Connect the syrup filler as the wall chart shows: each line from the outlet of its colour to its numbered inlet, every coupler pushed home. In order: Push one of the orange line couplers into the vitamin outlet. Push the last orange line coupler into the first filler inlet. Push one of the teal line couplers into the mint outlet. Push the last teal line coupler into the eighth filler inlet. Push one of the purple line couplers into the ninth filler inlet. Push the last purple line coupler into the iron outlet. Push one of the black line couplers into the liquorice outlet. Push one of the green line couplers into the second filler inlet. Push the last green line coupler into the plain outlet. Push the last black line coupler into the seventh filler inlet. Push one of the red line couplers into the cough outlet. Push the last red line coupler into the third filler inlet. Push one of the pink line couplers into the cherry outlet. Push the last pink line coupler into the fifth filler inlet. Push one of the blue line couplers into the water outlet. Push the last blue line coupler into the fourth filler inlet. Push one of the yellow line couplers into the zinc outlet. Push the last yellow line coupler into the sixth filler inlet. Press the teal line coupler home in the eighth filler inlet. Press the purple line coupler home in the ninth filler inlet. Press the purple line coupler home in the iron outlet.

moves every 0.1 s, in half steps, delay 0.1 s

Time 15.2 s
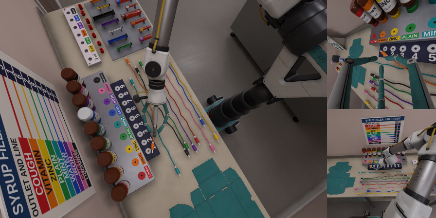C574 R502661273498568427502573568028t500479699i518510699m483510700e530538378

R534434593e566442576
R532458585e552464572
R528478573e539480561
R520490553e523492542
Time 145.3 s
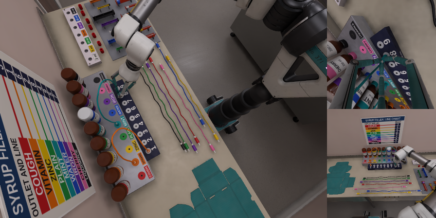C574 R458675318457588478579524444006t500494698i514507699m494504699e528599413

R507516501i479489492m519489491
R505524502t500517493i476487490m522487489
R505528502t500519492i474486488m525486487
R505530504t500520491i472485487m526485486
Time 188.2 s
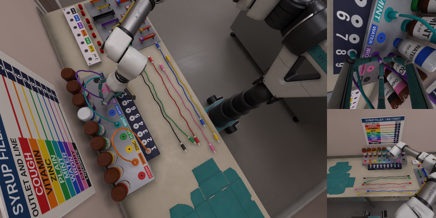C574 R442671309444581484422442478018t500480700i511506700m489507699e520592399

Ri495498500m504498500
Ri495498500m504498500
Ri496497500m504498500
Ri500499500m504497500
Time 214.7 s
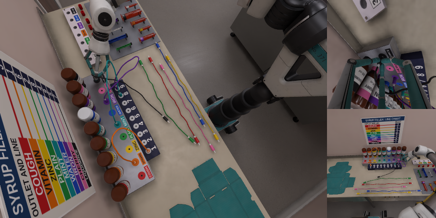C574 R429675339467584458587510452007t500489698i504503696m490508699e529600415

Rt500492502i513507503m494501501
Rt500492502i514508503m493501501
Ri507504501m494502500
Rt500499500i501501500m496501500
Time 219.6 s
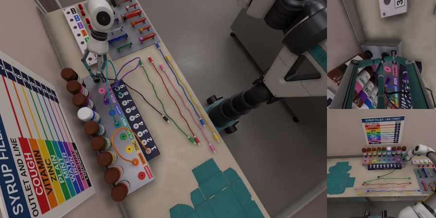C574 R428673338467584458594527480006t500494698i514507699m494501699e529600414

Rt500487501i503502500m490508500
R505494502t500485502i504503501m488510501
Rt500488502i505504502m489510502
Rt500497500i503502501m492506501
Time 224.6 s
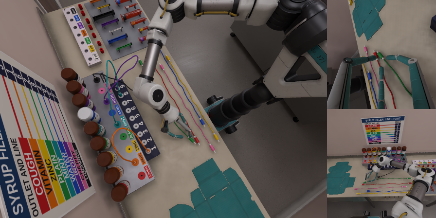C574 R539684270557571458443570543036t500475700i521512700m479512699e519614385

hold
hold
R509500495t500502500i498499500m502499500
R517502489500502500500t500505499i494497499m505497499
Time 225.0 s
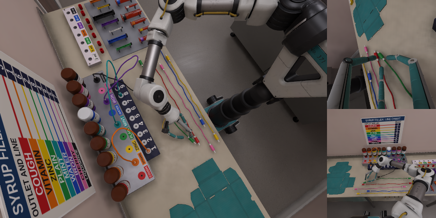C574 R540684269557571458443570542036t500475700i521512700m479512699e519614385

R530508479499504498500t500502500i499499500m501499500
R536516474
R538524473499506498500
R532530478e501514490
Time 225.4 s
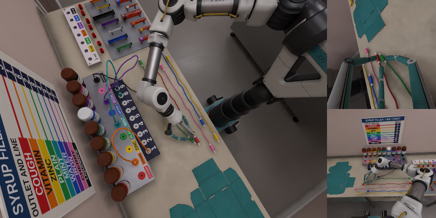C574 R544686266556570457444571543031t500478700i519511700m481511699e519616383

R522532486
R512530493
R507526496
R504520498
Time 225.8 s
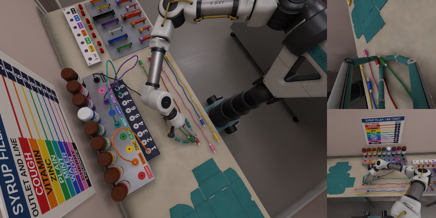C574 R546691264556570456445571544031t500478700i519510699m481510699e519618382

Ri500501500m500501500
hold
Ri501505501m500504501
R504506500t500503500i498503501m502503501
Rt500505500i496501501m504502501
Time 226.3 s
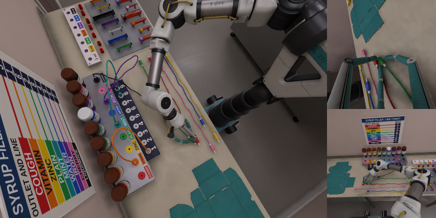C574 R546692264556570455445571544029t500478700i518507698m481507698e519618382

Rt500505500
Rt500505500i496501501m504501501
Rt500505500i496501501m504501501
Rt500505500i496501501m504501501
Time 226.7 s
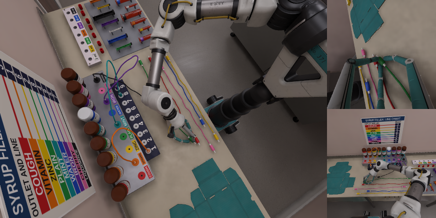C574 R546692264556570455445571544018t500485700i514505699m485505699e519618382

Rt500501500i495500501m505501501
Ri499502500m500503500
Rt500506498i493499498m507499498
Rt500512496i487495495m513496495
Rt500516494i482492493m519493493
R503498501t500514495
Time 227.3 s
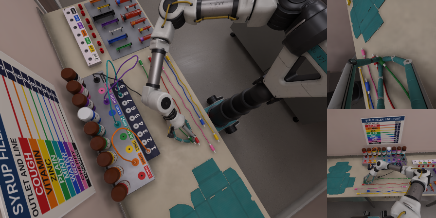C574 R546692264556570455445572544011t500488699i511504699m488504699e519618382

R501492502
R499482503t500512496i483492493m517493493
R497472504m517492493
R496460505t500509497i482492492m518492493
R494454506
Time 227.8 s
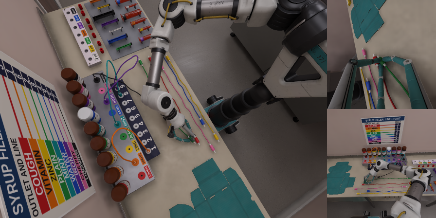C574 R546690265556570455445571544009t500492698i511504699m488504699e519617383

R494456506
R496464505
R497476504
hold
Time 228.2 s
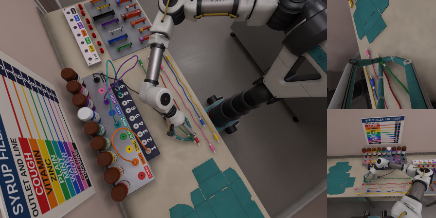C574 R545684266556570456445571544009t500491698i510504699m488504699e518615384

Rt500508498i481493492m519492493
hold
hold
hold
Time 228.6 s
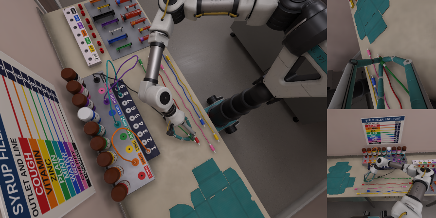C574 R544683266556570456445571544009t500492698i510504699m488504699e518614384

R504482500496496509500
R502464499493492520500
R494434501485484540500
R482414501482476560500t500507498i480493492m520493492e493424524
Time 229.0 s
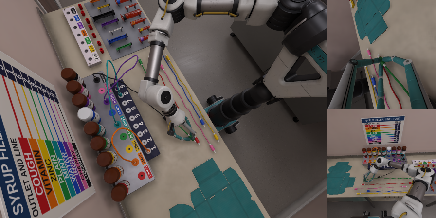C574 R544681266554571455442570542009t500492698i510504699m488504699e518613385

R464402501480466581500e492404523
R449406502480456597500e492394515
R433428502486446610500
R420452504495438616500
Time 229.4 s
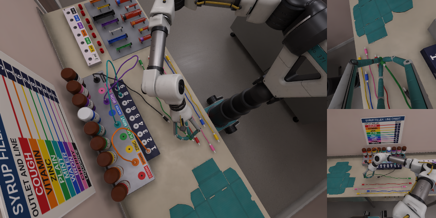C574 R538669266532583454415547524009t500492698i510505699m488504699e517600388

R412472502507434619500
R407486500516434619500
R407500500527436613500
R410510497534442605500i481493492m520494492e491444432
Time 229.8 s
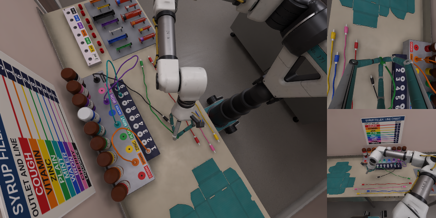C574 R520664267487590458403480486009t500492698i510505699m488504699e515584383

R412520493537452589500
R415526487535462574500
R422530481528474553500
R430532476521484534500
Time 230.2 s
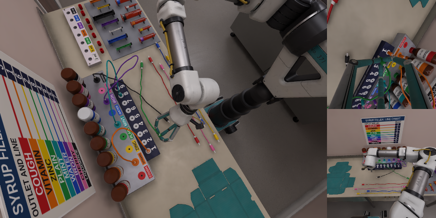C574 R504667266456583466429444456009t500492698i510505699m488504699e514579371

R441528475512492518500
R450522475t500506498i480493492m521495492
R460514476
R469506480
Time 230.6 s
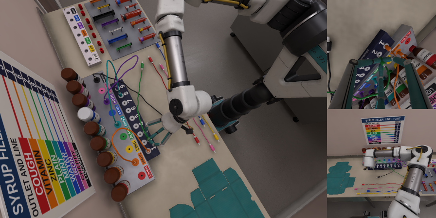C574 R495671263449580469438440449009t500492698i510505699m488505699e514580366

Ri480494491
R493498492m521495492
R498498496499500503500
Ri480494492
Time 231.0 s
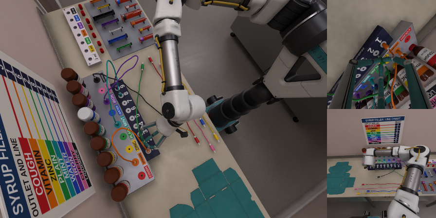C574 R491672261448580469438440449009t500492698i510505699m488505699e513581364

Rt500511496i483491493m518492493
hold
hold
hold
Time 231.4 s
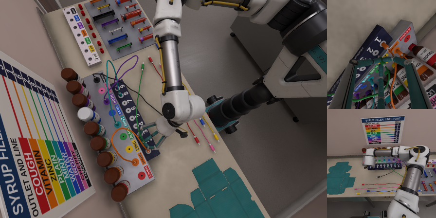C574 R490672261447579469439439449008t500493698i510505699m488505699e513581364

R504506500502496499500
R504512500504494500500
R503518501506492499500
R502520499506492499500
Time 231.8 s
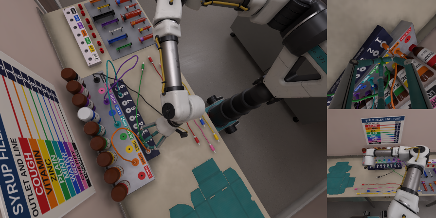C574 R490673261448580469440440447008t500493698i510505699m488505699e513582364

R504518498
R504514498
R503512501
R502512499
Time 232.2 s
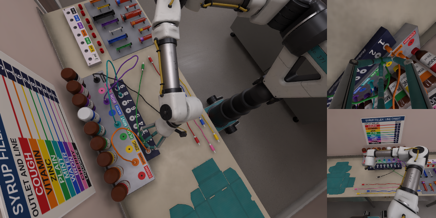C574 R491676261450581469441442444008t500493698i510505699m488505699e513583364

hold
hold
hold
hold
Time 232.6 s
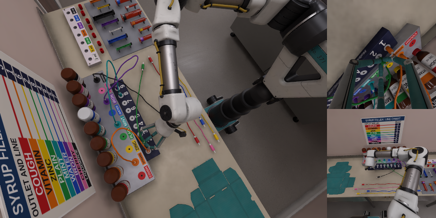C574 R490678261450581469441442444007t500494697i510505699m488505699e513583363

R502508499t500514494i475487489m525488489
R503512501t500516493i473486487m527486487
R503512501m528486487
Rt500511496i479489491m521489491
R502504499t500503499i493496498m507496498
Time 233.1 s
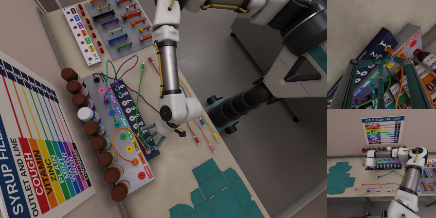C574 R490679261450581469441442444006t500496696i510505699m488505699e513584363

R501500497499504498500t500499500i501500500m499500500
R498494496495510496500t500498500i501500500m499501500
R494484494492518493500t500497501i501500500m499501500
R493476492488522491500i502501500m499501500
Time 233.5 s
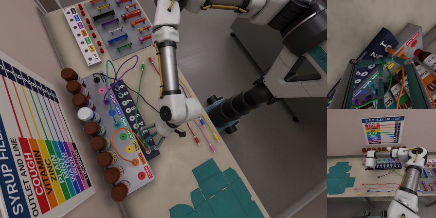C574 R490679261450581470440442445010t500494696i512506699m486505699e513585363

R493472490486522491500t500497500m498502500
R494478494490518494500i502502500
Rm500501500
Rm501500500
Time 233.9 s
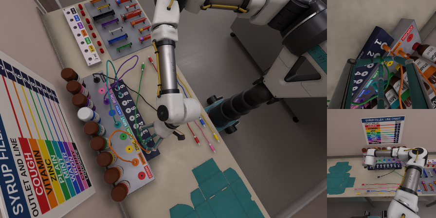C574 R489676260450581470431442456017t500488698i514506699m484507699e513585364

R501494497t500495501i498501500m503500500
Rt500495502i496499500m505499500
hold
Rt500498501i496499500m504498500
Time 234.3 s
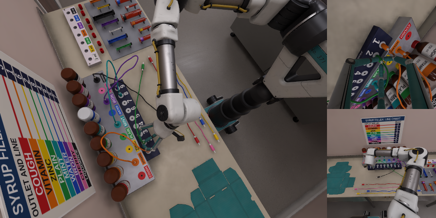C574 R489675260450581470430442458017t500483699i512506699m487507699e513585363

Ri496499500m504498500
Rm504498500
Ri497498500m504498500
Ri496498500m499500500
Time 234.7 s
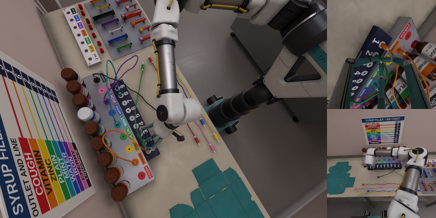C574 R489675260450581470430442458012t500481700i508505699m492505700e513584363

Rt500501500i500501500m501499500
Rt500509497i490495495m511494495
Rt500516495i483490492m520489491
Rt500515495i481489492m520488491
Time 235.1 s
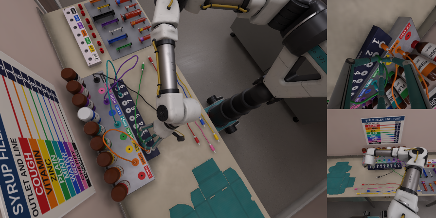C574 R489675260450581470430442458009t500484699i506504699m493504699e513584363

R502500499i482490492
R504506500
R507512501m519489491
R507520501t500515495i481489491m520488490
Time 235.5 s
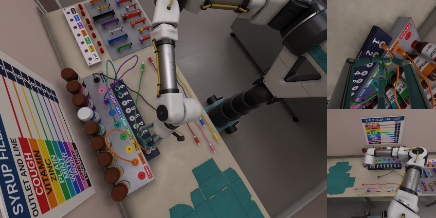C574 R489675260450581470430442458007t500485698i506504698m494504699e513585363

R505526502t500516494i479487489m523486488
R505528502t500518494i476485488m525484487
R506528503t500518493i475483487m526482486
R507522505
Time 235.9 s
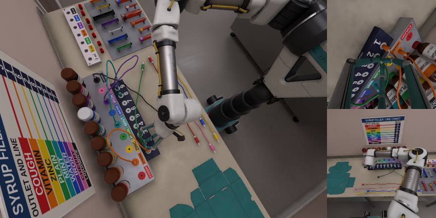C574 R489677260449581470430441459006t500487697i505505698m494506699e513586363

R510520506t500517494
R512520505
hold
R510516501
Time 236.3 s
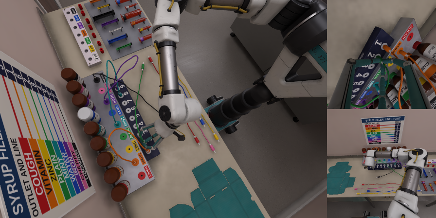C574 R490678260449580470431441459007t500490696i505508699m494509699e513586363

R506514499
R504508500
R504502500
R504500500
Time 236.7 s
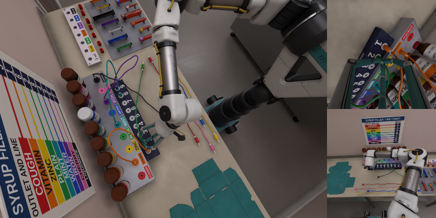C574 R490678260449581470431441459007t500490696i505508699m494508699e513586363

R505500502
R505500502
hold
hold
R505498502
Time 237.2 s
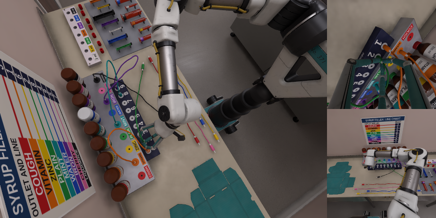C574 R490677260450581470430442458006t500489697i505507699m494507699e513586364

R505496502i476482487
Rt500509497i484487492m517486491
Rt500499500i500497497m501496497
Rt500492502i511504500m489503500
Rt500491502i513505501m487504501
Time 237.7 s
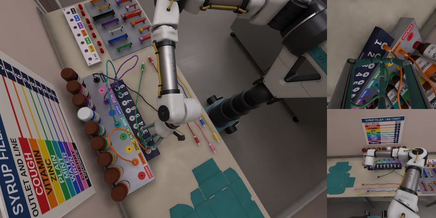C574 R490677260450581470430442458007t500487697i506506698m494506699e513586364

Rt500492502i512505502m487504501
R504496498t500498501m496502501
Ri504502501
Rt500501500m502500500
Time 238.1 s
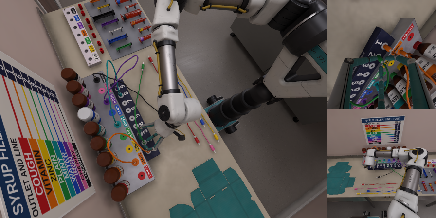C574 R490677261450581471430442458030t500478700i518510699m480510699e513586364

R510492501e500490504
R517484507
R534466516i501500500
R551448527t500498500i500501500m499501500
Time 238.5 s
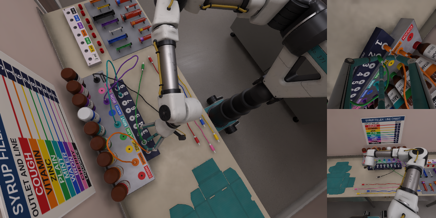C574 R491677261450581470430442458030t500479700i520511700m482510699e513584364

R567434541499502498500i499500500
R578424551498506496500
R578428569497522490500m499500500
R572440584495542482500
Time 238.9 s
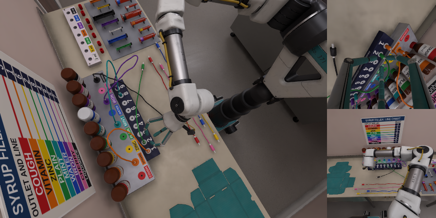C574 R499668266450581470429442459032t500478700i520512700m481511699e514579369

R555464598493566474500
R535488606490590469500
R517512616489614467500e504514537
R505528620489630467500
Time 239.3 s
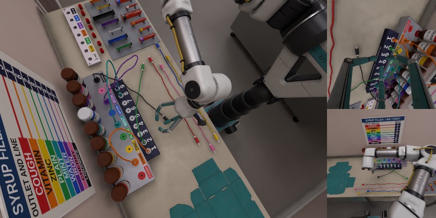C574 R508661281453586481415449484032t500477700i520511700m481511700e515577376

R499530607492624477500
R498528590494612485500
R497524574498598492500
R498522567500592496500
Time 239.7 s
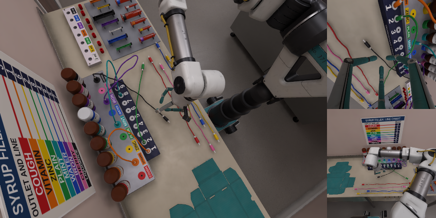C574 R509667302462592507421464549032t500477700i520511700m480511700e515581381

R493522567502590499500
R491522568503590505500
R487524568505590509500
R485524569506590511500e501518511
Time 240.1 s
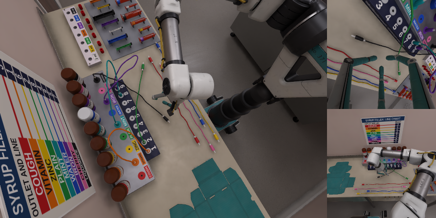C574 R508670312469593522448465578032t500477700i520511700m480511700e515584381

R479524570508588514500
R474526573509586518500
R467526574512584518500
R460528578514584522500e502512508
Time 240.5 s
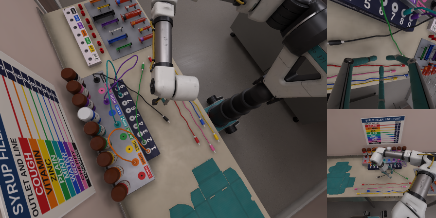C574 R505674326479589539497459591032t500477700i520511700m480511700e515588383

R444532589519596531500e500500500
R428538602525610541500e497488486
R416538602530612547500e494500472
R413532592531604549500e493514465
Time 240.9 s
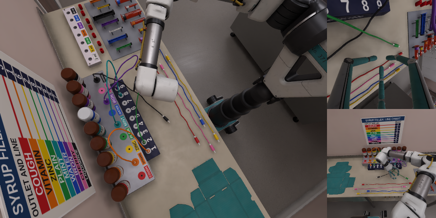C574 R497680341491582556549455574032t500477700i520511700m480511700e515588381

R424524575528584544500e494524467
R438520558523562535500
R462512539516538525500
R480506522
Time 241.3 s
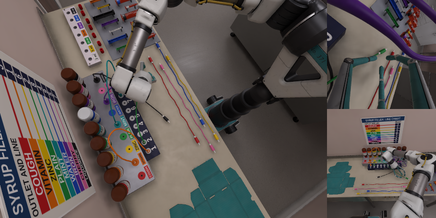C574 R485683354503572569585461537032t500477700i520511700m480511700e514591377

R493500508
R499498503502502504500
hold
hold
